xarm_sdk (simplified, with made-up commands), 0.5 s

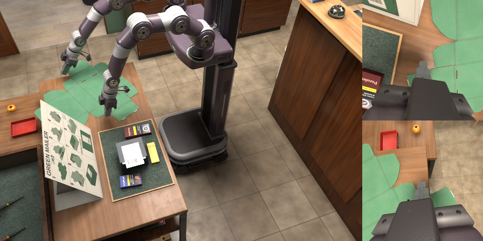R 717 -137 45, 57 4 -82, 9 -100 1, 0. L 554 229 41, 25 2 -97, 8 -100 0, 0. Base. Camera 559 1323 1270, -21 -59 -78, -94 33 0
right.set_servo_cartesian([717.2, -137.2, 44.7, 179.4, -34.7, 5.4])
right.set_gripper_position(0)
left.set_servo_cartesian([554.0, 228.8, 40.6, 179.9, -14.7, 4.6])
left.set_gripper_position(0)
base.move(0.0, 0.0, 0.0)

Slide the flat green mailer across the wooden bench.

right.set_servo_cartesian([705.4, -143.3, 17.4, 179.3, -35.0, 4.9])
left.set_servo_cartesian([549.2, 223.6, 15.4, 179.9, -14.6, 4.1])
base.move(0.1, 0.0, 0.0)
